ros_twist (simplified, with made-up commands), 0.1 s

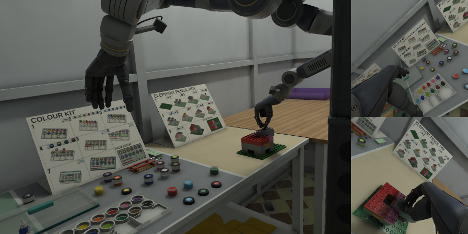R 196 -295 113, 4 -1 -100, 96 -28 4, 1, tips 15 39 123, 23 55 125, 6 56 124, -10 40 66, -21 39 59. L 363 400 330, 0 0 -100, -95 30 0, 96, tips 15 12 123, 21 -106 124, 4 -106 125, -13 -107 122, -28 -104 102. Base. Camera -95 856 422, 53 -82 -21, -85 -52 -9

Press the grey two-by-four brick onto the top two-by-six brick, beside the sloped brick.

right_twist: {linear: {x: 0.000, y: 0.000, z: -0.040}, angular: {x: 0.00, y: 0.00, z: 0.00}}
right_gripper: {position: 0.000}
right_thumb: {thumb_x: 0.013, thumb_y: 0.067, thumb_z: -0.017}
right_index: {index_x: -0.013, index_y: -0.027, index_z: -0.013}
right_middle: {middle_x: 0.000, middle_y: -0.026, middle_z: -0.013}
right_ring: {ring_x: 0.000, ring_y: 0.005, ring_z: -0.024}
right_little: {little_x: -0.002, little_y: 0.000, little_z: -0.016}
left_twist: {linear: {x: 0.000, y: 0.000, z: 0.000}, angular: {x: 0.00, y: 0.00, z: 0.00}}
left_gripper: {position: 0.096}
left_thumb: {thumb_x: 0.000, thumb_y: 0.000, thumb_z: 0.000}
left_index: {index_x: 0.000, index_y: 0.000, index_z: 0.000}
left_middle: {middle_x: 0.000, middle_y: 0.000, middle_z: 0.000}
left_ring: {ring_x: 0.000, ring_y: 0.000, ring_z: 0.000}
left_little: {little_x: 0.000, little_y: 0.000, little_z: 0.000}
cmd_vel: {linear: {x: 0.000, y: 0.000}, angular: {z: 0.00}}
